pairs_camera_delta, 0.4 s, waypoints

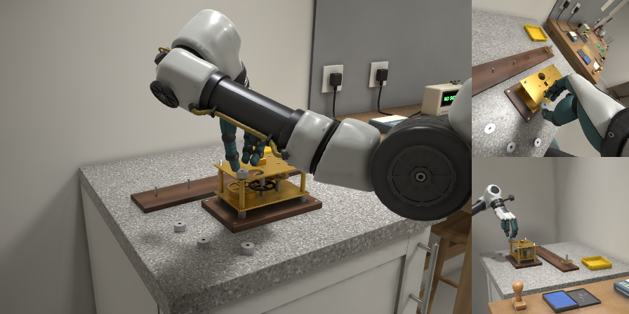R 12 5 711, 0 95 32, 59 -26 77, 25, tips 15 27 124, 23 67 125, 6 67 125, -10 40 66, -22 39 59. Base. Camera 1227, 0 -95 -32

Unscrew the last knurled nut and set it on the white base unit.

position x=+1 y=+17 z=+5 rotation rx=+0.5 ry=+5.5 rz=+1.9 grip=-12 thumb thumb_x=+0 thumb_y=+4 thumb_z=+0 index index_x=+0 index_y=-8 index_z=+0 middle middle_x=+0 middle_y=-7 middle_z=+0 ring ring_x=+0 ring_y=+0 ring_z=+0 little little_x=+0 little_y=+0 little_z=+0 | base forward=+0 left=+0 turn_left=+0.0
